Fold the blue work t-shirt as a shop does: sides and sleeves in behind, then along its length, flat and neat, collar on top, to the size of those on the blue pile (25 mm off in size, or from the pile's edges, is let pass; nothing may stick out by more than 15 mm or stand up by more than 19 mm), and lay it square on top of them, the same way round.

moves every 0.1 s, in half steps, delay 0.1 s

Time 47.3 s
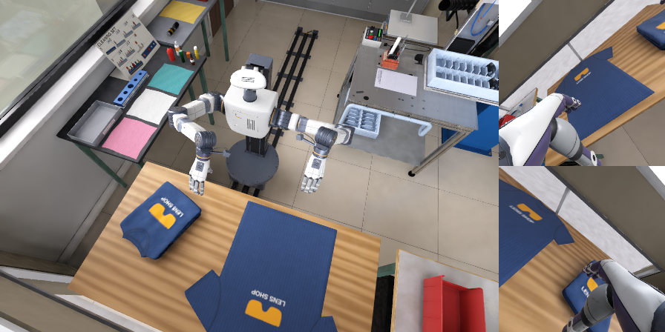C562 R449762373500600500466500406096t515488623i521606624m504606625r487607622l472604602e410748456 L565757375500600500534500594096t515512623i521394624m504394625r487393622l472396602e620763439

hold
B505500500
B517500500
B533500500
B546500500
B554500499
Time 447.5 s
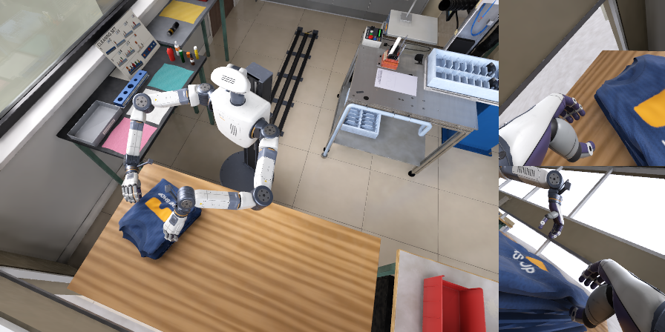C562 R355804370520559422514420442050t515515624i521579625m504580625r487580622l472583609e356760491 L418780324499600500565500576050t514486624i521421625m504421625r487420621l472419610e511762352

R461488482500506500500t500497500i500503500m500503500r500503500l500502500e506490475
R457488468500506500500e510494464
R457488460500506502500e510512458
R461496460500506500500
R466500463500506500500
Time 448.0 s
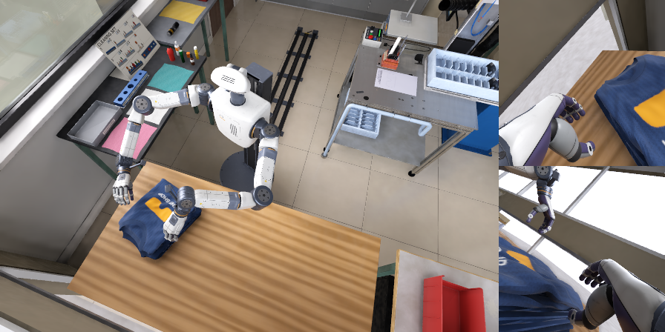C562 R345801365517560422513420442058t515510624i521583625m504583625r487584622l472586609e357759484 L418780324499600500565500576050t514486624i521421625m504421625r487420621l472419610e511762352

R468500463
R472498462498504500500
R476500463
R481500469500504500500
R484500474
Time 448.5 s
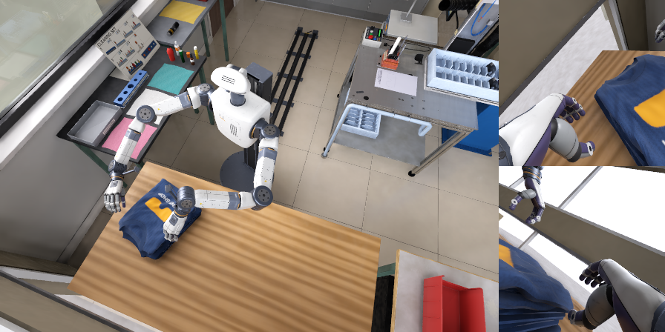C562 R336801354515559421510419442058t515510624i521583625m504584625r487584622l472586609e363765470 L418780324499600500565500576050t514486624i521421625m504421625r487420621l472419610e511762352

R489500480
R494500485
R496500488
hold
hold
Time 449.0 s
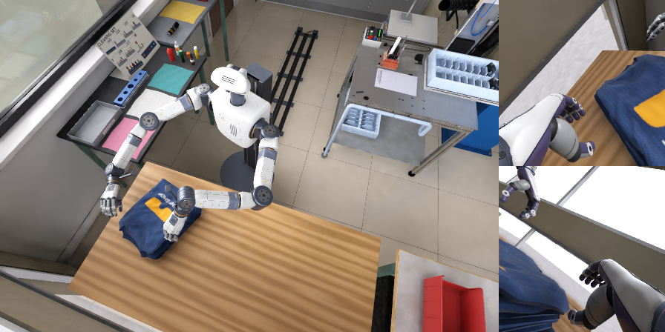C562 R334801350514559421510419442058t515510624i521583625m504584625r487584622l472586609e366767465 L418780324499600500565500576050t514486624i521421625m504421625r487420621l472419610e511762352

hold
R500500502
R502504502
R502510502
R505516503
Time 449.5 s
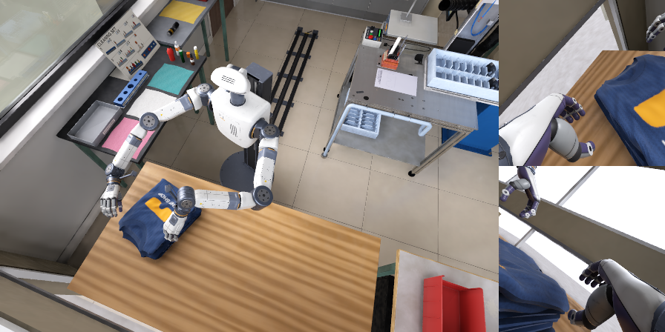C562 R334802350514559421510419442058t515510624i521583625m504584625r487584622l472586609e366768465 L418780324499600500565500576050t514486624i521421625m504421625r487420621l472419610e511762352

R508516501
R510516500
R512514498
R512512496
R515508490
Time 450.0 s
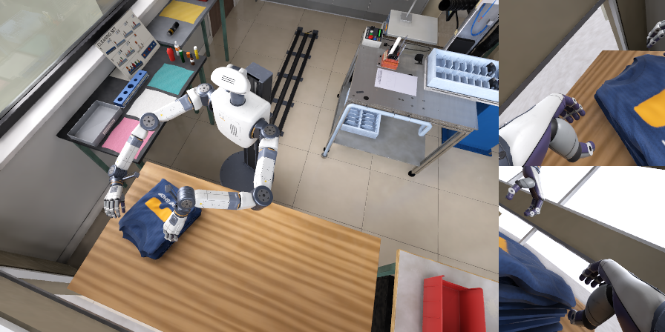C562 R336806350514559421510419442058t515510624i521583625m504584625r487584622l472586609e365769466 L418780324499600500565500576050t514486624i521421625m504421625r487420621l472419610e511762352

R516506485
R518502485
R516500485
R514496486
R514492486
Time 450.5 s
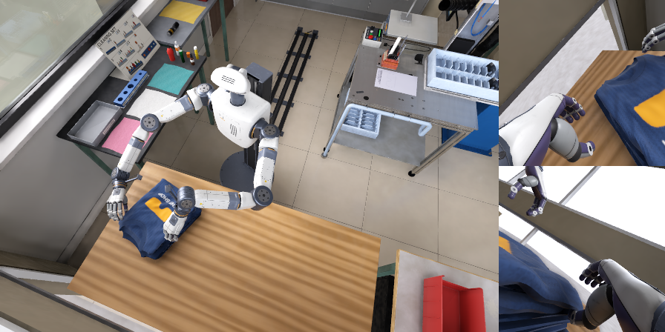C562 R340806347514559421510419442058t514510624i521583625m504584625r487584622l472586609e366770464 L418780324499600500565500576050t514486624i521421625m504421625r487420621l472419610e511762352

R514488486t501500500
R514486486
R510486486
R506484489
R505484491
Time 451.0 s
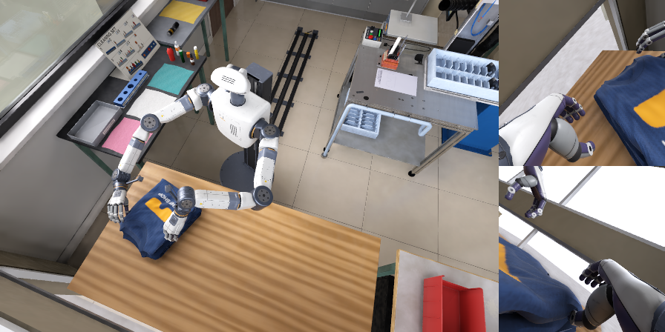C562 R343803343514559421510420442059t515510624i521583625m504584625r487584622l472586609e367768463 L418780324499600500565500576050t514486624i521421625m504421625r487420621l472419610e511762352

R503486491
R503490493
hold
hold
hold
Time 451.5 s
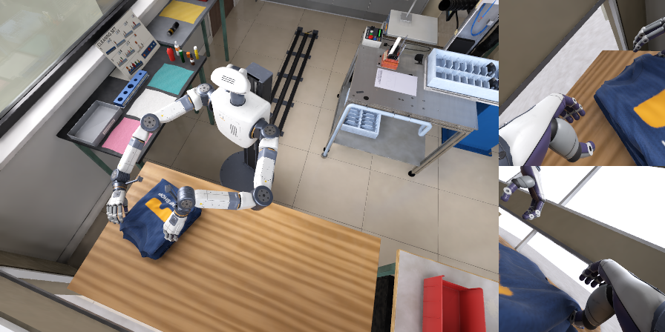C562 R344801342514559421510419442059t515510624i521583625m504584625r487584622l472586609e368767462 L418780324499600500565500576050t514486624i521421625m504421625r487420621l472419610e511762352

R500500500
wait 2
Rt500504500i500498500m500499500r500494500l500494500
Rt500509500i500496500m500498500
Rt500502500i500499500m500499500
Rt500505500i500497500m500498500r500497500l500498500
Rt500501500i500499500m500499500l500498500
Rt500506500i500496500m500498500
Rt500501500i500499500m500499500r500498500l500498500
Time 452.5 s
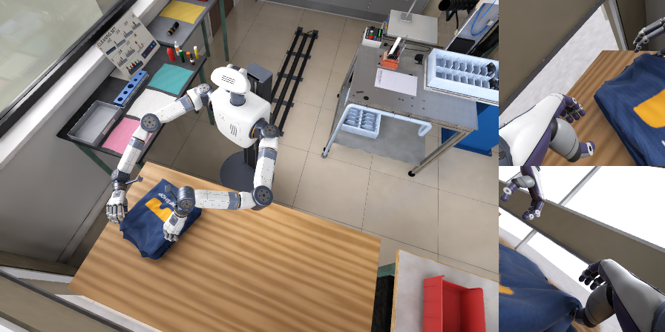C562 R344801342514559421510419442048t515517624i521579625m504581625r487577622l472578609e368767462 L418780324499600500565500576050t514486624i521421625m504421625r487420621l472419610e511762352

Rt500505500i500497500m500498500
R502500502t500501500i500497500m500495500
hold
Rt500501500i500499500m501500500r500497500l500498500
Rt500506499i500498500m501500500l500497500
Rt500501500i500499500m500499500r500496500l500496500
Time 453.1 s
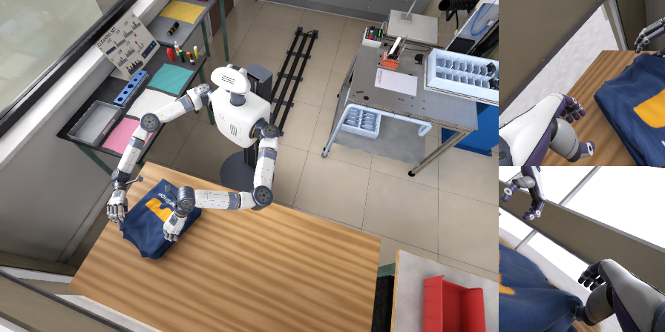C562 R344801342514559421510419442041t515520624i521575625m504577625r487574622l472577609e367767462 L418780324499600500565500576050t514486624i521421625m504421625r487420621l472419610e511762352

Rt500504500i500497500m500497500
Rt500499500i501500500m499500500
Rt500504500i500497500m500499500r500499500l500499500
R500500502t500500501i500497500m500495500r500500499
Rm500495500
Rt500501500i500499500m499500500r500498500l500497500
